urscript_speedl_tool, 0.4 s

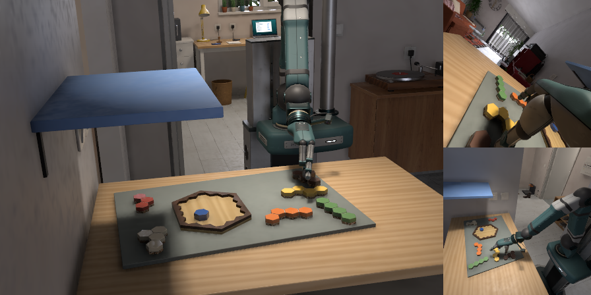R 198 468 1175, -3 95 -32, -9 -32 -94, 63, tips 15 -6 125, 15 100 125, 6 44 75. Base. Camera 531, -1 31 95, 100 4 0

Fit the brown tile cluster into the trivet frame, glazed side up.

speedl(in_tool([0.005, -0.087, -0.019, 0.27, 0.24, 0.37]), a=5)
rq_move(122)
set_thumb([0.000, 0.009, 0.001])
set_index([0.000, -0.012, 0.001])
set_middle([0.000, 0.000, -0.004])
set_base([0.000, 0.000, 0.000])
